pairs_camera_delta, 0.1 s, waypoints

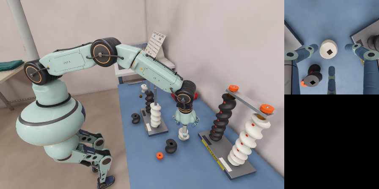R 227 174 673, 22 73 65, 66 38 -65, 70, tips 0 -43 147, 37 21 147, -37 22 147. Base. Camera 619, -7 -83 -56

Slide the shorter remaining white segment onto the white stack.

position x=+0 y=+22 z=+14 rotation rx=-0.2 ry=-0.8 rz=-0.7 grip=+1 thumb thumb_x=+0 thumb_y=+0 thumb_z=+0 middle middle_x=+0 middle_y=+0 middle_z=+0 | base forward=-1 left=-1 turn_left=+0.0
